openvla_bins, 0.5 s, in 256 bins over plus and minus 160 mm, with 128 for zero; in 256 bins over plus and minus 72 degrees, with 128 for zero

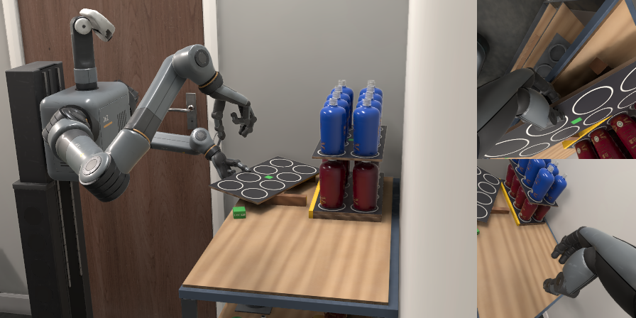R -15 -71 1676, 3 96 29, 92 -14 36, 41, tips 17 18 124, 26 75 125, 6 75 125, -13 40 67. L 33 53 2355, 88 16 -45, 1 -95 -31, 2, tips 16 -36 123, 24 -54 124, 6 -54 123, -13 -41 58. Base. Camera 803, -3 -96 -29

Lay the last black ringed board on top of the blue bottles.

128 128 128 128 128 128 109 128 128 128 128 128 128 128 128 128 128 128 128 124 112 123 115 135 107 0 129 127 128 129 126 129 128 127 128 128 127 127 128 128 128
